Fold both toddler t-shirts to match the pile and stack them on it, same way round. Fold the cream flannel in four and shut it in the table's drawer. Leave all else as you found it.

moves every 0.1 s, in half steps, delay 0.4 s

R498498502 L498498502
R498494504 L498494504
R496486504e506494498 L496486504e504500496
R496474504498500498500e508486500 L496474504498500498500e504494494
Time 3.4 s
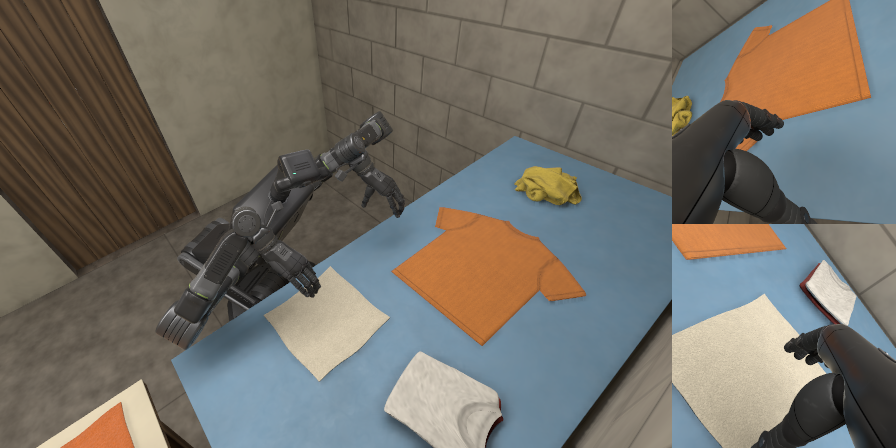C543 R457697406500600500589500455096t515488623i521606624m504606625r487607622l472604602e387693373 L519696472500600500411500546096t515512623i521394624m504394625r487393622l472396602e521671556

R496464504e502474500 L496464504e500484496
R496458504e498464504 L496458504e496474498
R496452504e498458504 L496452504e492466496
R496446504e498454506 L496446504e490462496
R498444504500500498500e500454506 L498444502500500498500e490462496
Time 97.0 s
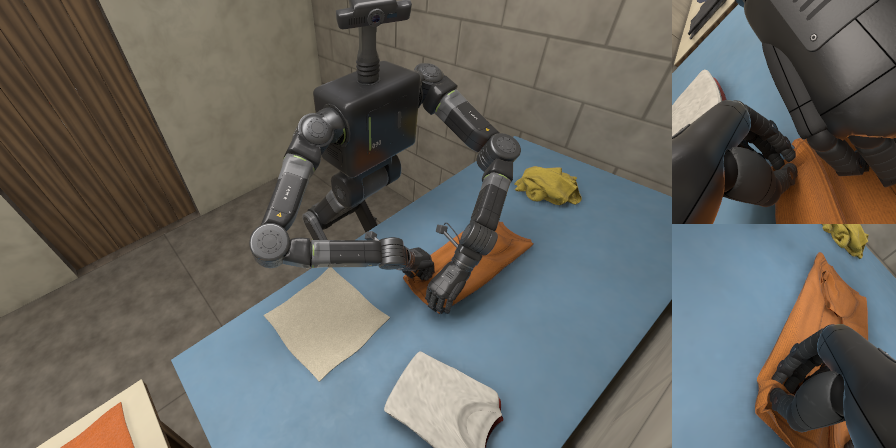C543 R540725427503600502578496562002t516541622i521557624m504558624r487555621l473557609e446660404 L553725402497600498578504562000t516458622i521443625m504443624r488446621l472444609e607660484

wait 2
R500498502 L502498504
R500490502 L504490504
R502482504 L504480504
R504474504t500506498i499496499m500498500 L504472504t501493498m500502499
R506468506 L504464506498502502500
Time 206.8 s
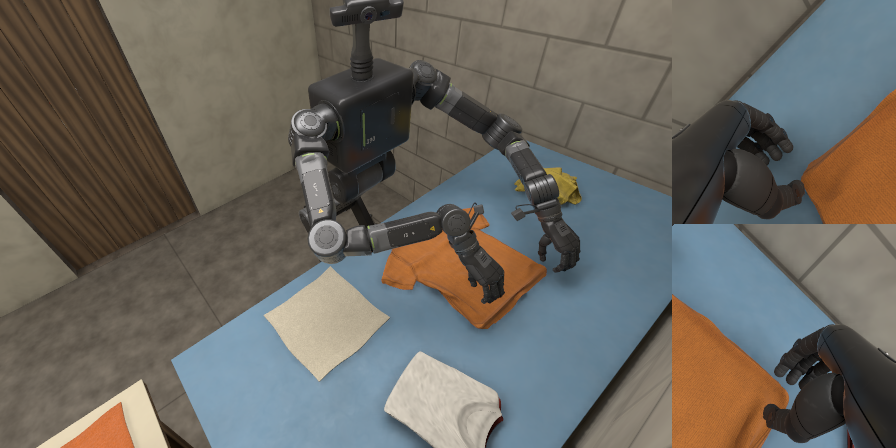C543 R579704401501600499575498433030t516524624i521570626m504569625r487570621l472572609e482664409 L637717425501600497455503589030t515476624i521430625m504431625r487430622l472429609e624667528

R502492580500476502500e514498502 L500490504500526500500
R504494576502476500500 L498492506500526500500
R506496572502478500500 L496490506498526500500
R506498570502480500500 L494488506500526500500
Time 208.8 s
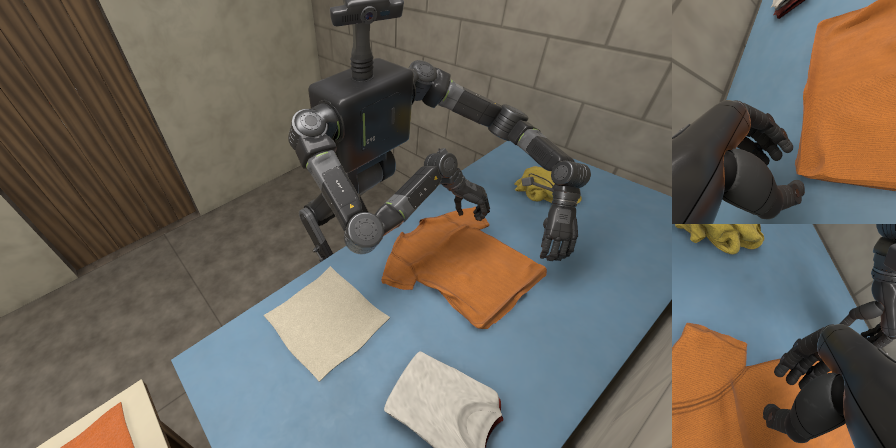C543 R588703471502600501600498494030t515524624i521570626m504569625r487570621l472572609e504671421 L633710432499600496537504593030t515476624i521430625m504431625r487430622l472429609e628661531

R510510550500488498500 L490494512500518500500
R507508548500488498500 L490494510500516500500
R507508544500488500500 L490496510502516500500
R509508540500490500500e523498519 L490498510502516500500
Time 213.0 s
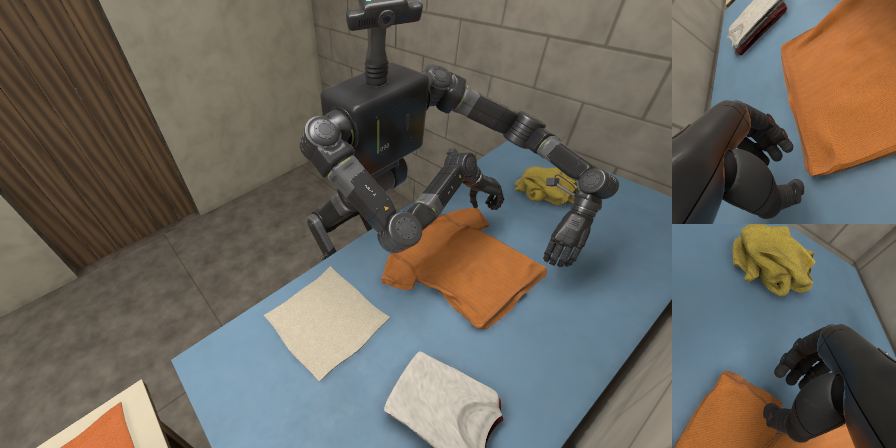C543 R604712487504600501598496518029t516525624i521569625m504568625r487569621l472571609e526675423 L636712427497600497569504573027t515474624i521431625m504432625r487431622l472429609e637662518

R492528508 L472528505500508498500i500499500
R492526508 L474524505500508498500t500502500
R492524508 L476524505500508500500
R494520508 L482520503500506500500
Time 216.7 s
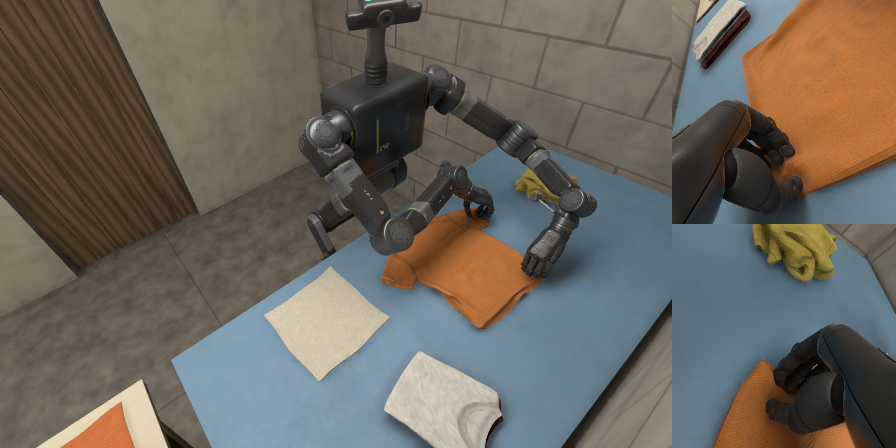C543 R602724490504600501598496517014t515532624i521559625m504562625r487563621l472563610e522682427 L626725428497600498577504564017t515471624i521438625m504438625r487440622l472437609e632669516

R494502500t500506500i500493499m500495500r500496500l500494500 L490502494t500495500i500505500m500505500r501505500l500506500
R494502500t500509499i500493498m500494500r500496500l500494500 Lt500495500i500505500m500505500r501505500l500506500
Rt500505499i500495499m500494500r500496500 Lt500494500i500506500m500506500
Rt500505498m501497499r500495500 L496502500t500498499i500506498m500506499
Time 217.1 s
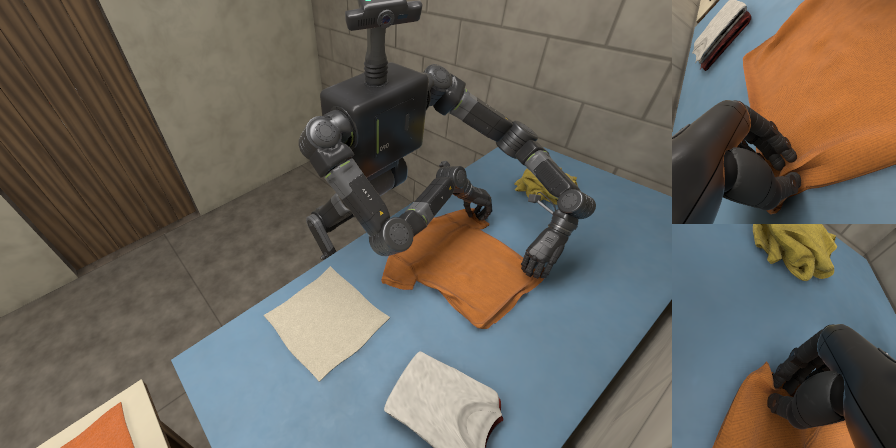C543 R601724490504600501598495517002t515538625i521554627m504555626r487557621l472555610e521682427 L625725427497600498577504564005t515465625i521444625m504445625r487448622l472446610e632669515

R496502498t501512496i499491497m501496498r500493500 L496502500t501492497m500503498
Rt501519494i498489496m501495497 Lt501484495i499508497m501505497
Rt501523492i498487495m500494497 Lt502477493i499509497m501506497
R498500500 Lt502476493
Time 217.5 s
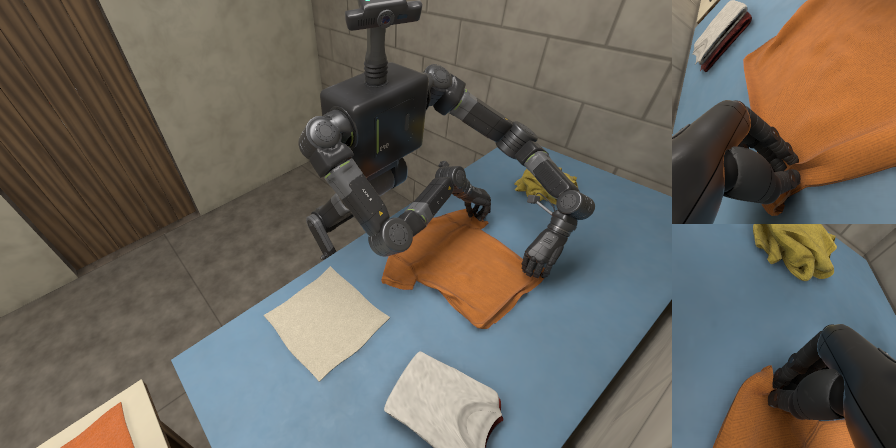C543 R600724490505600501598495517000t515538626i522552626m503552627r487553621l472549610e521682426 L624724426497600497577504564001t515464626i521448626m504449627r488452622l472451610e632669515

hold
hold
hold
R498494500 L498500500
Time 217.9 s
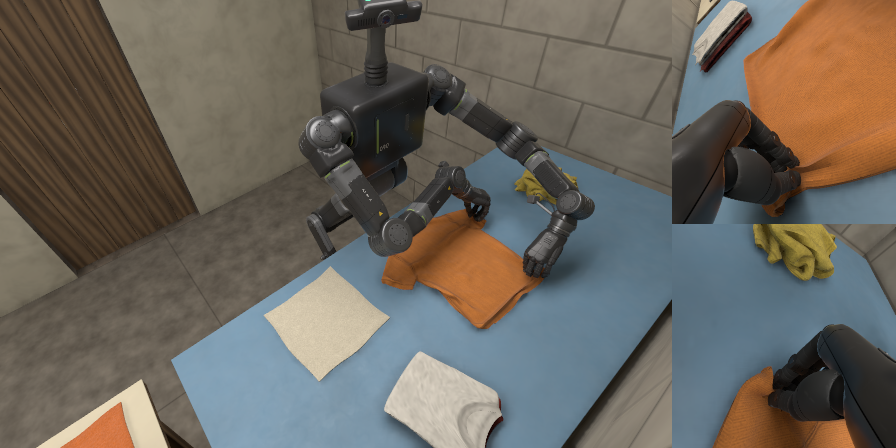C543 R600724490504600501598495517000t515539626i522552626m504551626r487547621l472549610e521682426 L624724426497600497577504564000t515464626i521450626m504450626r488453622l472452610e632669515

R496488500 L498498500
R496480498500498500500 L496496500502500500500
R494476496500498498500 L496494500502500498500
R492472494502496498500 L496492500i498512495
R488470494502496498500 L496490498502500496500
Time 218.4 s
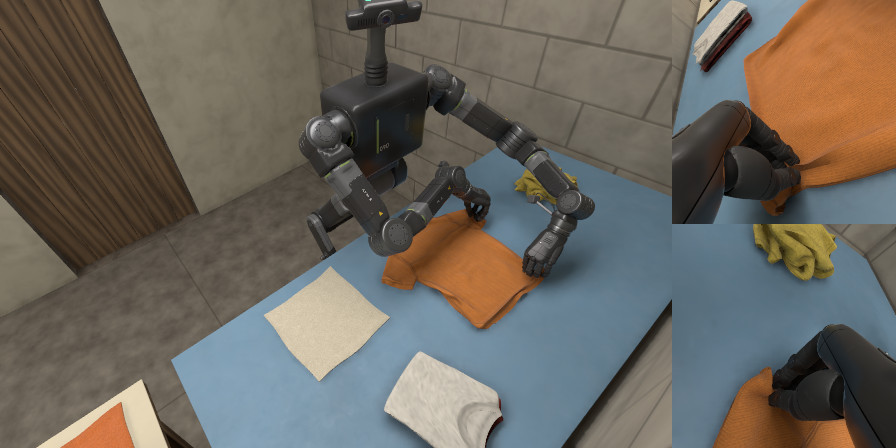C543 R600723490504600501598496517000t515539626i522551626m503551626r487547621l472549610e521682426 L624724426497600497577504564000t515463626i521448626m504449627r488453622l472452610e632669515

R486468490502494496500 L496488498504500496500
R482466489502492494500 L494486496504500494500t502479492
R478466485504490494500 L492486496506500494500
R473466481504488494500 L492488494508500492500
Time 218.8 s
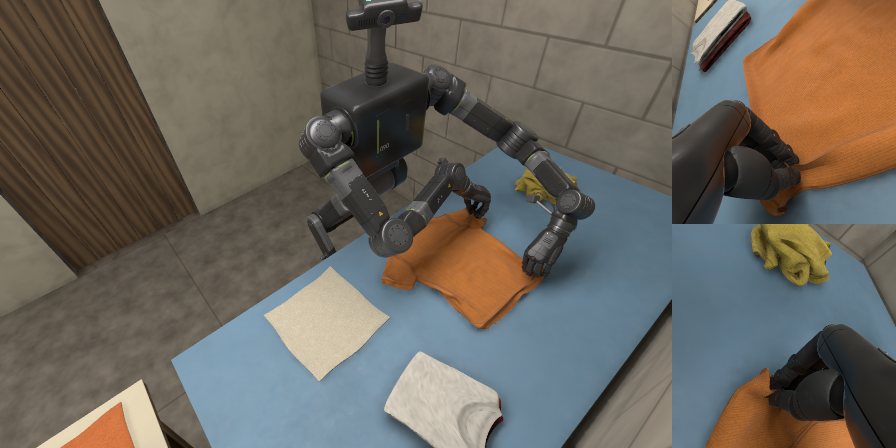C543 R599719489505600502598495519000t515539626i522551626m503551626r487547621l472549610e521681424 L624723426499600499577502564000t515463626i520448626m504449627r488453622l472452610e632669515

R469468477506486492500 L490488494508500490500
R465468473506484490500 L490488494508500488500
R461472469508482490500 L488488494510500488500
R457474467508480488500e440472446 L488488492512500488500
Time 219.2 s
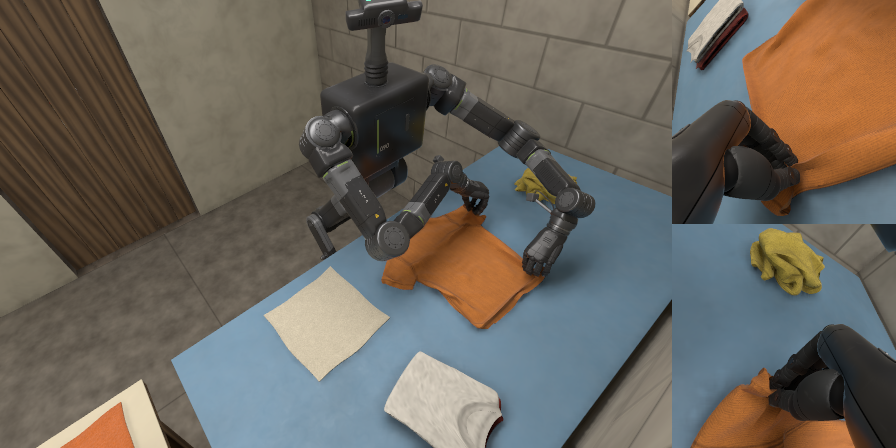C543 R595712486509600504596490525000t515539626i522551626m503551626r487547621l472549610e517678418 L623721425503600503577496564000t515463626i520447626m504449627r488453622l472452610e632667513

R455476463508478488500 L488488490514500486500
R451480462508478486500 L488490490513500484500
R449486462510476486500 L486492490513500484500
R449492462510476486500 L486494492513500484500
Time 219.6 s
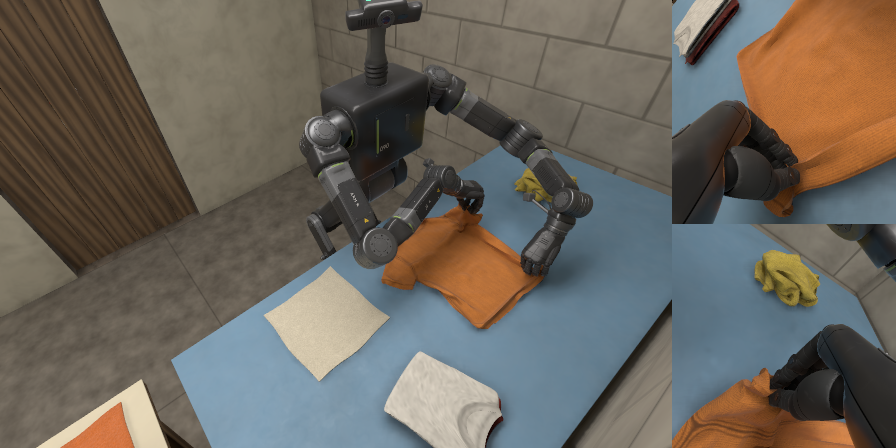C543 R588707481516598510592482536000t515540626i522551626m503551626r487547621l472549610e506675409 L622719424511599509576486564000t515463626i520448626m504449627r488453622l472452610e632664509

R451498462510476488500 L486494492513500484500
R451502462510476488500 L488496492513500484500
R453506463510478488500 L488496492514500486500
R457510465508480488500 L490500492512500486500
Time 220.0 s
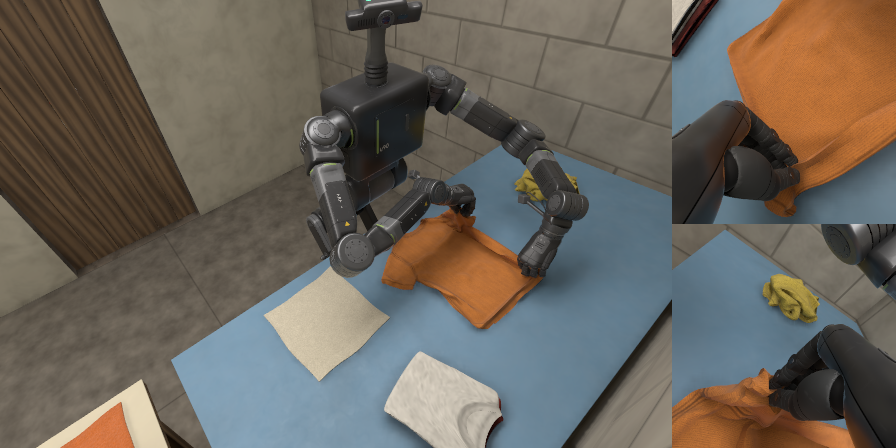C543 R578704472524595519581470550000t515540626i522551626m503551626r487547621l472549610e491668399 L619718422523595519573470561000t515463626i520448626m504449627r488453622l472452610e631661503

R463514469506482488500e477430475 L490500494510500488500
R471516473504486490500e476464489 L492500496508500490500
R475518477504488492500e460514505 L494500496508500492500
R475520483506486494500e447552520 L494502496508500492500
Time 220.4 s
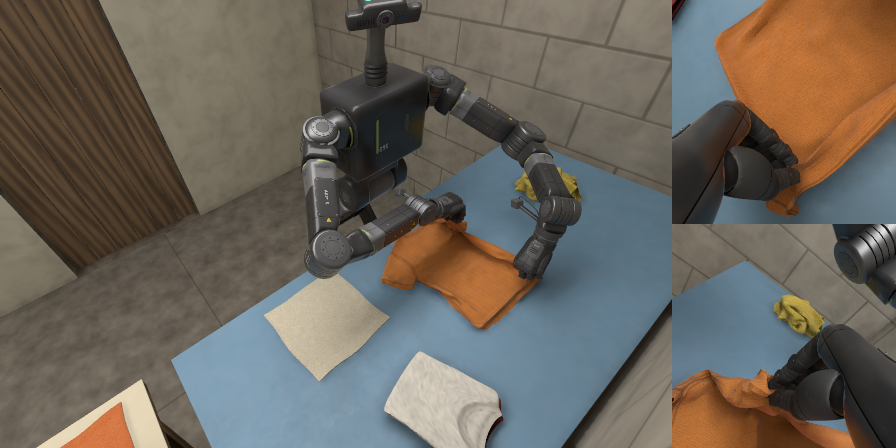C543 R570705466528592528571461559000t515540626i522551626m503551626r487547621l472549610e479655392 L618718421531591527570459559000t515462625i520448626m504449627r488453622l472452610e628659496

R474524485506486494500e445560526 L492504496508500492500
R478524487504488494500e455552525 L494502498506500492500
R482526489502492494500e469540521 L494504498504500494500
R488526492502494496500e479530517 L498504500502500496500
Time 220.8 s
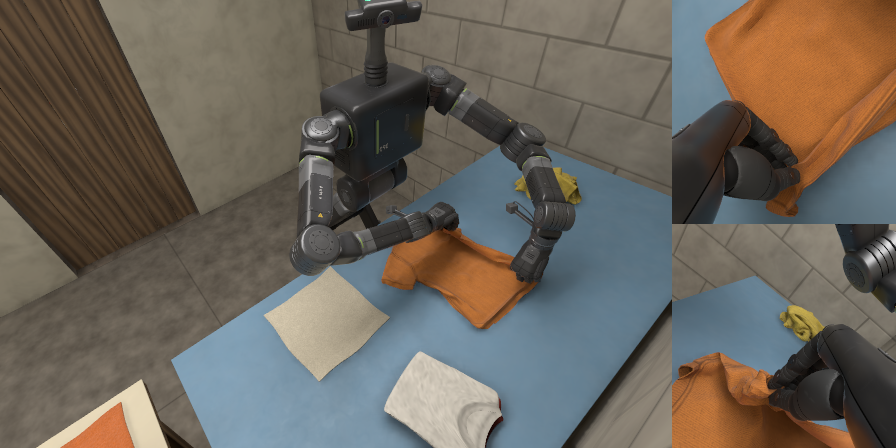C543 R565709461530589533563455563000t514540626i522551626m503551626r487547621l472549610e472655392 L617718420537587532567451556000t515462625i520448626m504449627r488453622l472452610e625658492

R492524494502496496500e486522512 L498504500502500498500
R494522498e492518510 L498504502502500498500
R496522498500498500500 L498504502
R498518500 L500502502
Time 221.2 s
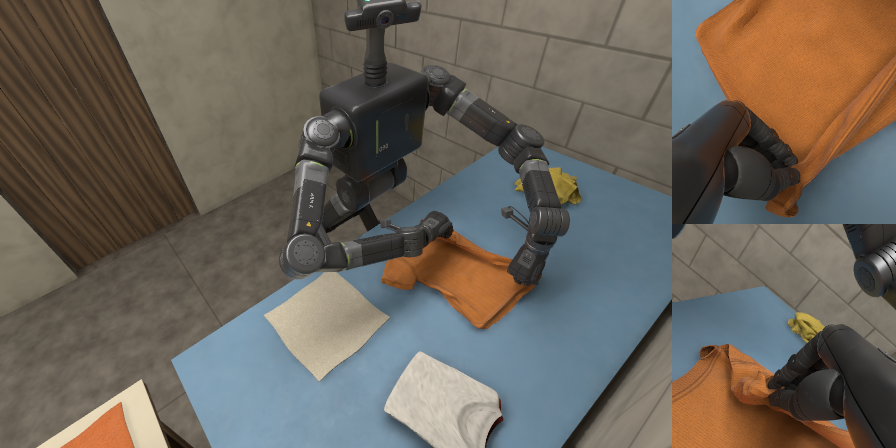C543 R561714459532587537557451566000t514540626i522551626m503551626r487547621l472549610e465663397 L616719420541584535565446554000t515462625i520448626m504449627r488453622l472452610e623658490

R500512502 L500502502
hold
hold
hold
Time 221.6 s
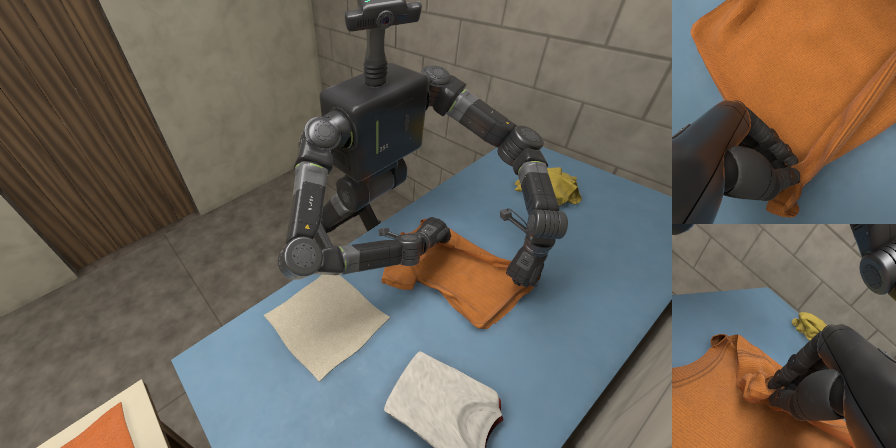C543 R560718458532587538556450567000t514540626i522551626m503551626r487547621l472549610e464666398 L616720419542584536564445554000t515462625i520448626m504450627r488453622l472452610e623658489

hold
hold
hold
R502498502
hold
L502498502
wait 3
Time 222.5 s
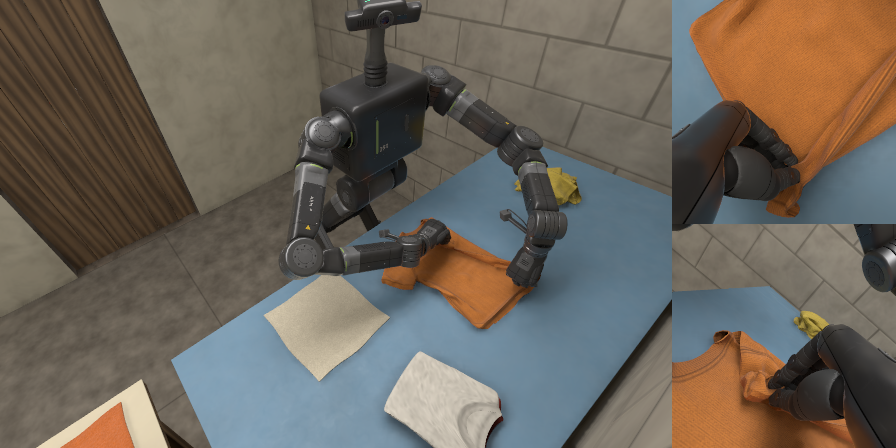C543 R561719458532587538556450567000t514540626i522551626m503551626r487547621l472549610e464667399 L616721420542584536564445554000t515462625i520448626m504450627r488453622l472452610e623658489

L494496498502500498500
L488498494
R500498504500500498500 L482498489502500496500
R500496504 L480498487502500494500
L480498487
L482498491502500496500
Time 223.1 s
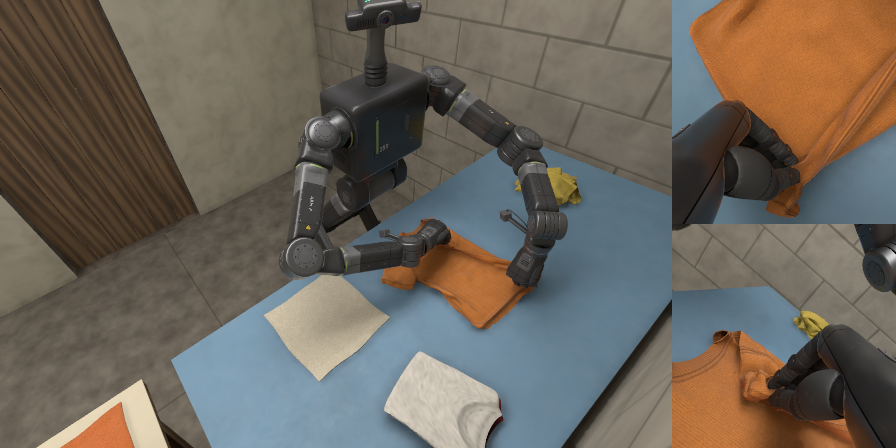C543 R561719458532587538556450567000t514540626i522551626m503551626r487547621l472549610e464667399 L615721419542583536564444553000t515462625i520448626m504450627r488453622l472452610e622658488

L492498496502500498500
R500498502
L500498500
hold
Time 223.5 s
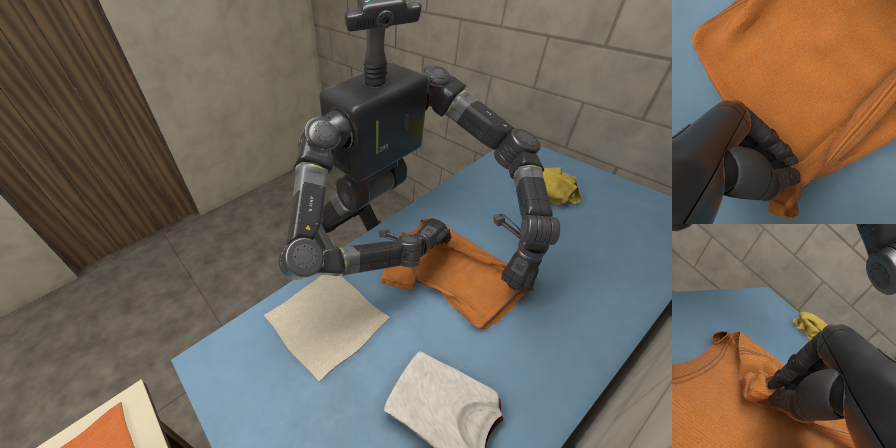C543 R561719458533586538555450566000t514540626i522551626m503551626r487547621l472549610e464667399 L611721416545581537562442553000t515462625i520448626m504450627r488453622l472452610e618658484

hold
R500498502496500502500 L500496502498500502500
R500496502494500506500t502514495i498494498m501500499r499505501l499505501 L500496502496500504500t501485495i501507498m500502498r499496501l499495501
R500494504490500508500t501496499i500513502m501512500r499518502l497514502 L502496502494500506500t500503499i502490501m500488500r498482502l497486502
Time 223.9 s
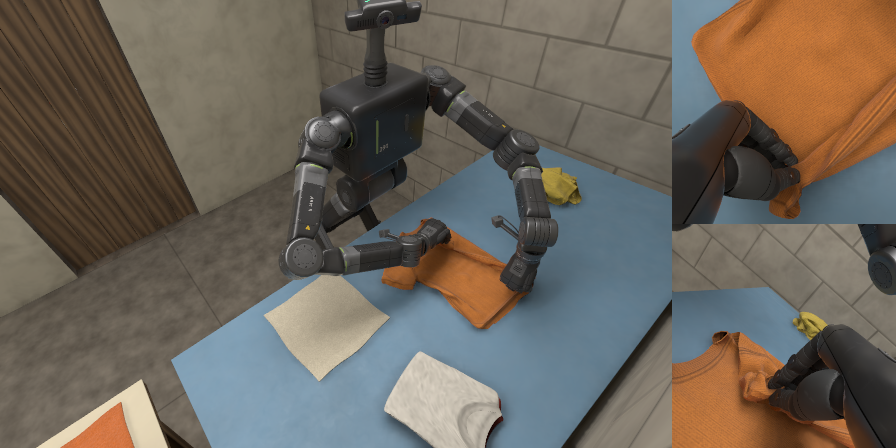C543 R561719458533586538555450566000t514540626i522551626m503551626r487547621l472549610e464667399 L611721416545581538562441552000t515462625i520448626m504450626r488453622l472452610e618658483

R500494504488500510500t501477499i500525500m501524500r499526501l499527501 L500496502492500508500t500521500i501478501m500476501r499472501l499473501
R502494504486500510500t501473499i499525500m500528500r500523500l501524500 L500496502492500510500t499526499i500475499m500473500r499472500l501476500
R500494504486500512500i499520497m500518499r502513499l502516498 L500496502492500510500i499480498m500483499r501484498l502484499
R500494502486500512500r501510499l502508498 L500496500492500510500i500489498m500492498r501492498l502492498
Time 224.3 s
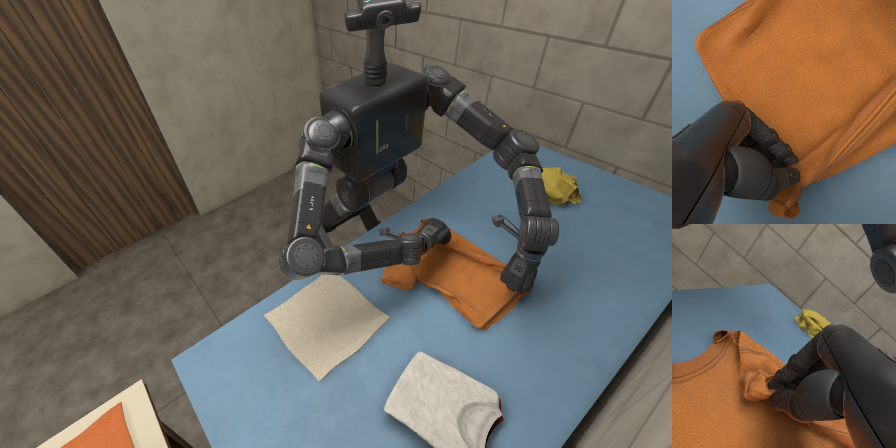C543 R560719458530589535557454568000t514540625i521553626m504554626r486553622l471554611e466664397 L611720415543583536563444554000t516461625i521446627m504446626r487447623l471446611e619658484

R500494502486500510500t500497500i500504499l501506498e537454483 L500494500492500508500t500503500i500496499m500497499l501494498
R500496502488500508500l501504499 L500496502492500508500
R500496502492500506500 L500496502494500506500
R500496502496500504500 Ll500499500
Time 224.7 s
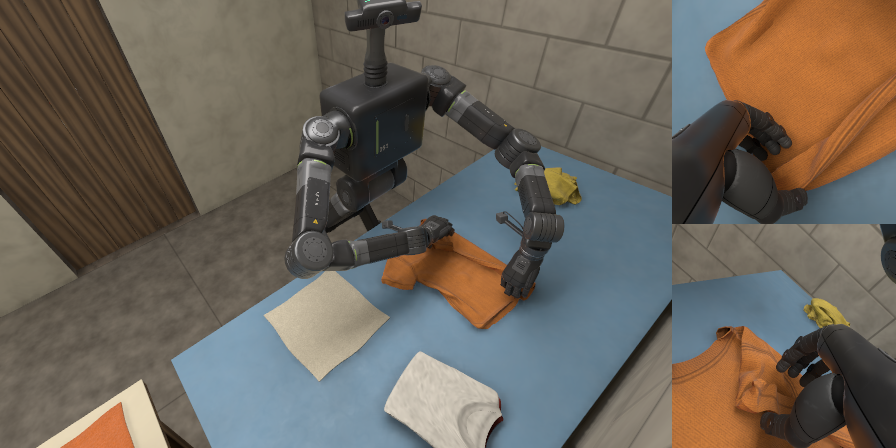C543 R560718458521594526560466572052t515513624i521580625m504580625r487578622l472580610e472656393 L610720415537588531567452556051t515486624i521420626m504421625r487420622l472421610e621659487

hold
hold
hold
hold
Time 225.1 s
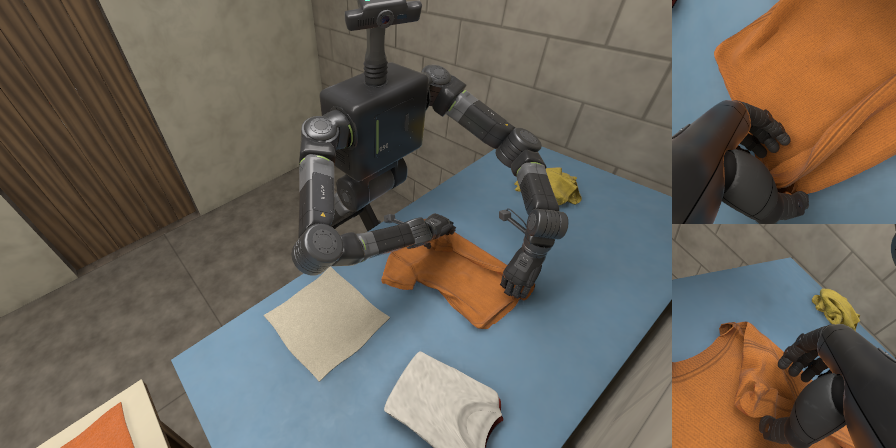C543 R560718458518596522562472573053t515513625i521580625m504580625r487581622l473582609e477651391 L611720415534590528569456558052t515487624i521420625m504420625r487419621l472417609e622660489

R496500500494500504500 L496498498494500506500
R490502496490502508500 L492498492490500512500
R486500490486504510500e516466492 L490496490485500516500
R484500489484504512500e514466492 L488496486483500519500e508510516
R482500487482504515500 L484496485479500523500e507514518
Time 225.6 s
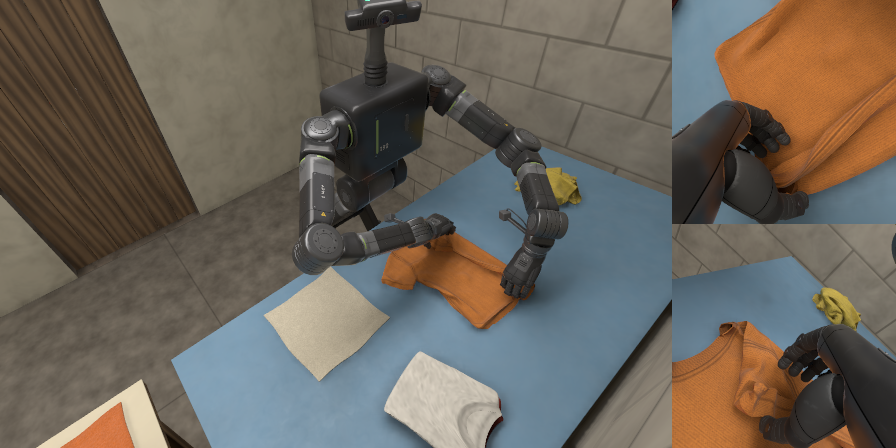C543 R560718458518596521562472574053t515513625i521580625m504580625r487581622l473582609e477650391 L610720415533590528569456558052t515487624i521420625m504420625r487419621l472417609e622660489

R478502485481506517500 L481496483479500527500e503518518
R475500483481508519500 L480498485477500527500
R475498481481508519500 L479498483475500527500
R477496479481508519500 L477496483477498525500
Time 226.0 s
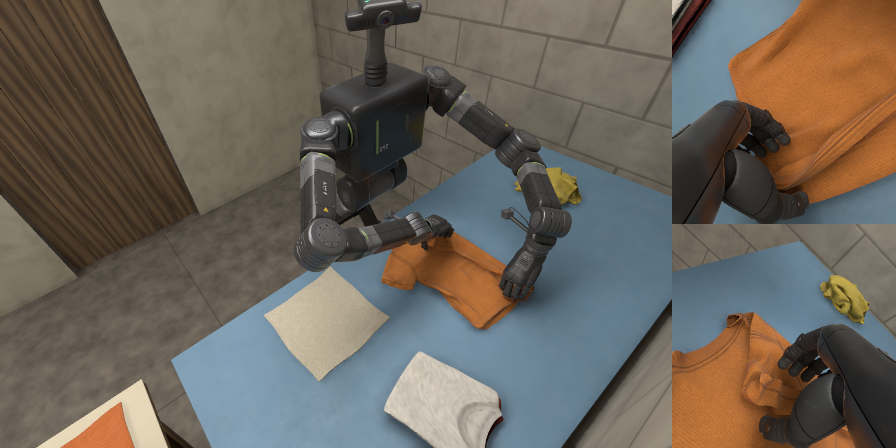C543 R557718455510599512565484574053t515513625i521580625m504580625r487581622l473582609e480644389 L608720412523596519573471562052t515487624i521420625m504420625r487419621l472417609e623662492

R477496479483508517500 L475496483479496523500
R477494481484508514500 L476496485481494521500
R477494481486508514500 L476496485483496521500
R478494485486508514500 L480494487485496518500
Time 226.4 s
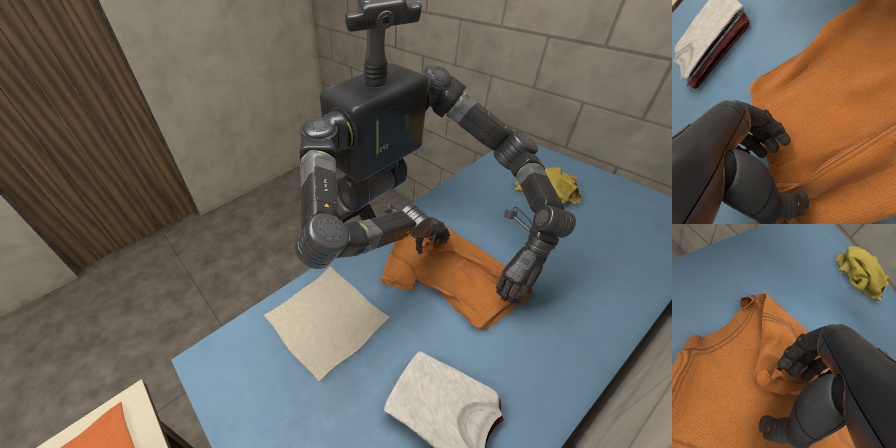C543 R552719451498600499570502572053t515513625i521580625m504580625r487581622l473582609e480641389 L603720407504600503576495564052t515487624i521420625m504420625r487419621l472417609e623668496

R480494485488506512500 L482494487485496516500
R484494489490504510500 L484496491486496512500
R488494490492504508500 L486496492490498510500
L492496496494500506500
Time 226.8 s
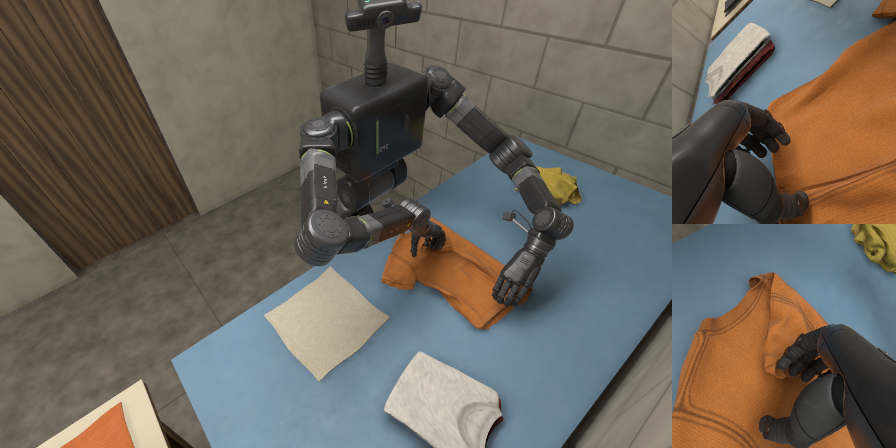C543 R547718446488599489573517566053t515513625i521580625m504580625r487581622l473582609e481638388 L598719403490599491574514566052t515487624i521420625m504420625r487419621l472417609e621673499

hold
R498498502
hold
L498498502
